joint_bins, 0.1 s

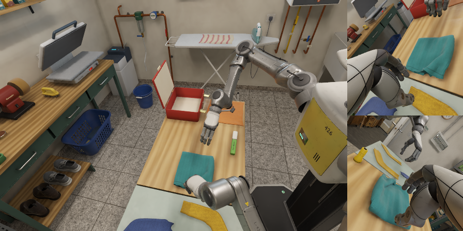R joints 63 84 -97 130 2 -2 59, 504 -182 138, 25 25 -93, 33 88 33, 59, tips 12 13 134, 25 88 135, 7 89 135, -11 89 132. L joints 40 45 -34 126 60 -80 15, 576 125 153, 0 0 -100, -60 80 0, 40, tips 14 -23 134, 25 -79 135, 6 -79 135, -11 -79 131. Torso joints 711. Base. Camera 592 481 934, 9 -73 -67, -99 -3 -10

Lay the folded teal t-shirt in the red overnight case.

128 128 128 128 128 128 128 133 128 130 128 128 128 128 128 128 128 128 127 128 132 125 125 125 128 127 126 110 128 130 128 128 126 128 128 126 128 128 126 128 128 128 128 128
